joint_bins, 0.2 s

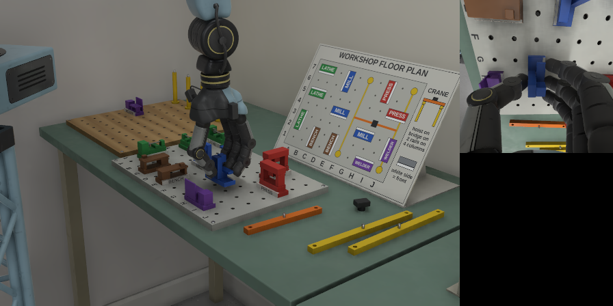R joints 53 41 2 131 -1 5 -13, 361 -376 55, 5 -3 -100, 79 -61 5, 23, tips 0 -24 176, 30 22 178, 0 22 178, -30 22 178. Torso joints 609. Camera -813 -743 539, 90 26 -35, 28 -96 0

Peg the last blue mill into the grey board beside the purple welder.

131 130 130 127 129 127 128 13 128 128 128 128 128 128 128 128 128 128 128 128 128
